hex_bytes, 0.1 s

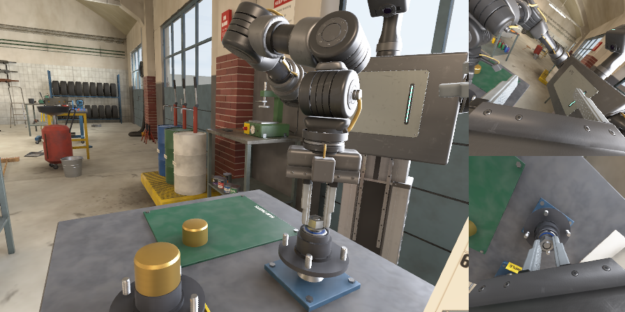R 147 199 432, 0 100 0, 97 0 -25, 23. L 386 -43 479, -60 7 80, 73 -38 58, 110. Base. Camera 314, 1 21 98, 100 -3 0

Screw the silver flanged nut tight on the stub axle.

800800800801800789DCC800800800800800800000800800800
